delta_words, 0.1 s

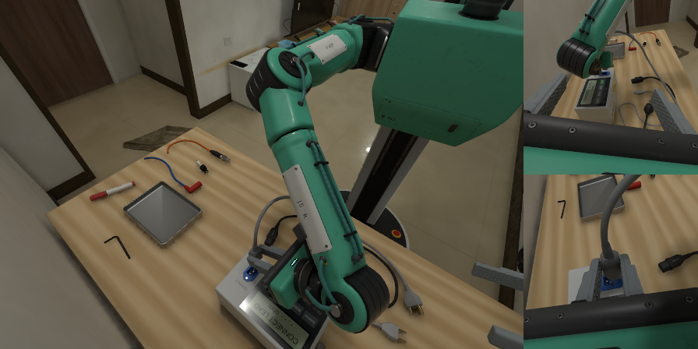R 3 476 220, -64 55 53, 66 5 75, 24. L 305 335 97, -84 23 48, 54 36 76, 110. Camera 638, 1 73 69, 100 -2 0

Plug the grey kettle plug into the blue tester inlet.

R right 1 down 3 near 9 tipaway 4 ccw 3 tipleft 1 close 24 L right 0 tipaway 0
